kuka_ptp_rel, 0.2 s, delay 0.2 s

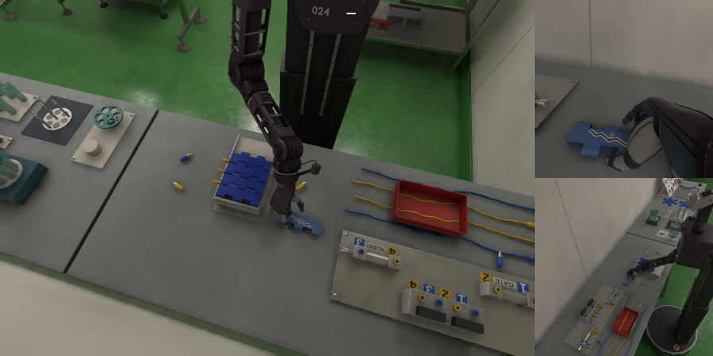R joints 0 12 -35 93 -18 -47 85, 441 -22 27, 23 44 -87, 89 -46 0, 33, tips 13 8 105, 13 71 105, 5 36 62, -8 34 56, -18 33 50. Torso joints 866. Base. Camera 706 -48 808, -43 -8 -90, -15 99 -2

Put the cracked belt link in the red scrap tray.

PTP_REL {A1 -0.02, A2 0.00, A3 0.05, A4 -0.14, A5 -0.01, A6 0.16, A7 0.02}
GRIP(32.9)
